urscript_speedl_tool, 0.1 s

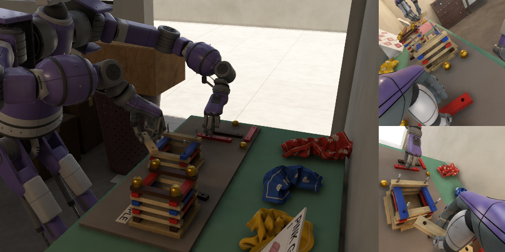R -114 467 1006, 0 100 -1, 95 0 31, 15, tips 15 31 124, 23 60 126, 6 61 125, -10 42 56. L 83 587 1332, 0 100 0, 37 0 93, 28, tips 15 -25 124, 24 -69 126, 7 -68 125, -10 -40 66. Base. Camera 634, 0 39 92, 100 -1 0

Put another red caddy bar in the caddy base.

speedl(in_tool([0.065, 0.094, 0.001, -0.01, -0.02, -1.11]), a=5) # right
rq_move(254) # right
set_thumb([0.000, 0.000, 0.000]) # right
set_index([0.000, 0.000, 0.000]) # right
set_middle([0.000, 0.000, 0.000]) # right
set_ring([0.000, 0.000, 0.000]) # right
speedl(in_tool([0.000, 0.000, 0.000, 0.00, 0.00, 0.00]), a=5) # left
rq_move(180) # left
set_thumb([0.000, 0.000, 0.000]) # left
set_index([0.000, 0.000, 0.000]) # left
set_middle([0.000, 0.000, 0.000]) # left
set_ring([0.000, 0.000, 0.000]) # left
set_base([0.000, 0.000, 0.00])
